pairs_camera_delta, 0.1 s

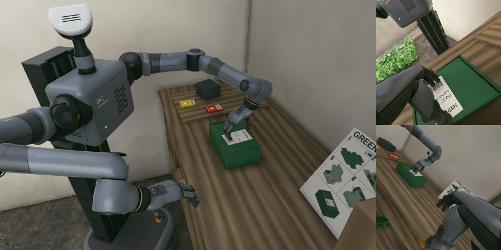R -36 229 725, 29 70 65, 81 -54 22, 78, tips 17 -1 123, 28 94 125, 6 94 125, -17 94 121. L 220 22 1131, 21 73 65, 95 -31 4, 78, tips 17 1 123, 28 -93 124, 6 -94 125, -17 -94 121. Base. Camera 1613, -6 -82 -57

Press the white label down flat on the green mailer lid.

R: position x=-1 y=+0 z=+0 thumb thumb_x=+0 thumb_y=+0 thumb_z=+0 index index_x=+0 index_y=+0 index_z=+0 middle middle_x=+0 middle_y=+0 middle_z=+0 ring ring_x=+0 ring_y=+0 ring_z=+0 | L: position x=+22 y=-7 z=+1 rotation rx=+0.0 ry=+0.1 rz=-0.1 grip=-1 thumb thumb_x=+0 thumb_y=+0 thumb_z=+0 index index_x=+0 index_y=+0 index_z=+0 middle middle_x=+0 middle_y=+0 middle_z=+0 ring ring_x=+0 ring_y=+0 ring_z=+0
